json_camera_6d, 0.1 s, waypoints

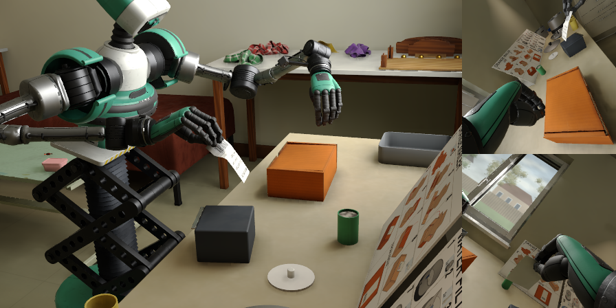R -33 -30 1136, 85 52 4, 50 -78 -37, 0, tips 15 45 123, 20 54 125, 4 54 125, -12 47 119, -28 52 110. L 245 -91 1433, 5 99 13, 0 -13 99, 0, tips 15 -44 124, 21 -54 125, 4 -50 125, -13 -51 122, -28 -53 109. Base. Camera 1311, -6 -94 -34
{"right": {"position": [-0.033, -0.030, 1.136], "rotation": [0.161, -0.340, 0.926, 0.498, -0.782, -0.374], "gripper": 0.000, "thumb": [0.015, 0.045, 0.123], "index": [0.020, 0.054, 0.125], "middle": [0.004, 0.054, 0.125], "ring": [-0.012, 0.047, 0.119], "little": [-0.028, 0.052, 0.110]}, "left": {"position": [0.245, -0.091, 1.433], "rotation": [-0.999, 0.052, 0.009, 0.003, -0.130, 0.991], "gripper": 0.000, "thumb": [0.015, -0.044, 0.124], "index": [0.021, -0.054, 0.125], "middle": [0.004, -0.050, 0.125], "ring": [-0.013, -0.051, 0.122], "little": [-0.028, -0.053, 0.109]}, "base": [0.000, 0.000, 0.000]}

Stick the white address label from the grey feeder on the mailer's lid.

{"right": {"position": [0.006, -0.042, 1.164], "rotation": [0.185, -0.342, 0.921, 0.489, -0.781, -0.389], "gripper": 0.000, "thumb": [0.019, 0.070, 0.110], "index": [0.019, 0.034, 0.115], "middle": [0.004, 0.046, 0.120], "ring": [-0.012, 0.047, 0.119], "little": [-0.028, 0.052, 0.110]}, "left": {"position": [0.245, -0.092, 1.433], "rotation": [-0.999, 0.051, 0.009, 0.002, -0.130, 0.992], "gripper": 0.000, "thumb": [0.015, -0.046, 0.123], "index": [0.021, -0.052, 0.124], "middle": [0.004, -0.049, 0.125], "ring": [-0.013, -0.051, 0.122], "little": [-0.028, -0.053, 0.109]}, "base": [0.000, 0.000, 0.000]}
